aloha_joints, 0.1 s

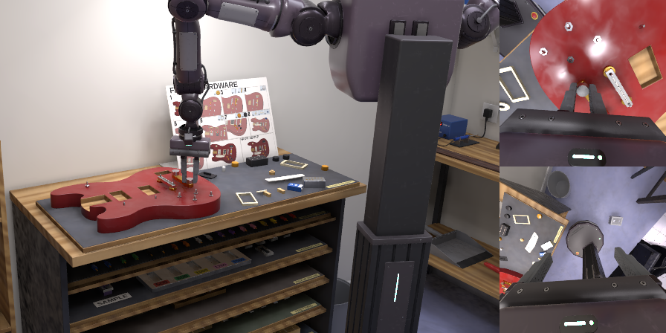R joints 157 53 -121 140 -77 44 -157, 305 -190 439, 0 1 -100, -51 -86 0, 110. L joints 9 103 -64 111 -34 -4 84, 228 491 86, -1 0 -100, 27 96 0, 21. Torso joints 916. Base. Camera -1466 696 714, 92 -21 -32, -20 -98 5
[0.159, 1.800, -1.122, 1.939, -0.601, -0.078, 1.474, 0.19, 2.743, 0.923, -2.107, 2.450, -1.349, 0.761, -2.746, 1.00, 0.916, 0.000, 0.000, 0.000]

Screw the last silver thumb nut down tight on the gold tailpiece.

[0.113, 1.809, -1.091, 1.949, -0.576, -0.085, 1.023, 0.00, 2.743, 0.925, -2.108, 2.450, -1.350, 0.760, -2.747, 1.00, 0.915, 0.000, 0.000, 0.000]
